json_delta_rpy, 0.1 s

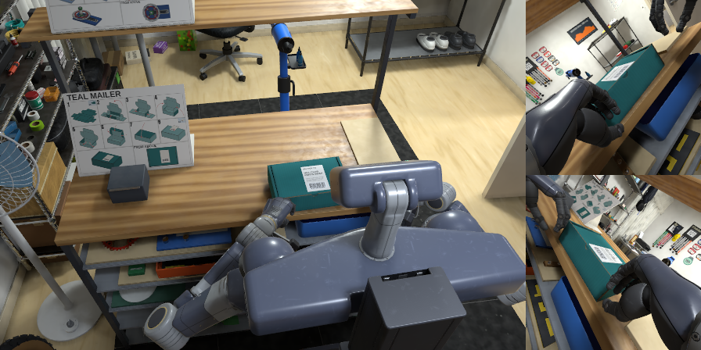R 403 -154 953, 35 32 -88, 65 59 48, 16, tips 15 31 124, 21 62 126, 4 62 126, -13 63 121, -27 65 109. L 398 95 920, 41 -30 -86, -70 51 -51, 15, tips 15 -32 124, 21 -62 125, 4 -62 125, -13 -63 122, -27 -65 109. Base. Camera -402 283 1926, 70 -10 -71, -16 -99 -2

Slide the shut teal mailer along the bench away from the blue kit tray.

{"right": {"position": {"x": -0.3, "y": 14.4, "z": -9.1}, "rotation": {"roll": 0.5, "pitch": -0.6, "yaw": -1.8}}, "left": {"position": {"x": 1.6, "y": -5.9, "z": -3.0}, "rotation": {"roll": -0.2, "pitch": -0.2, "yaw": 0.6}, "grip": 0.16}}
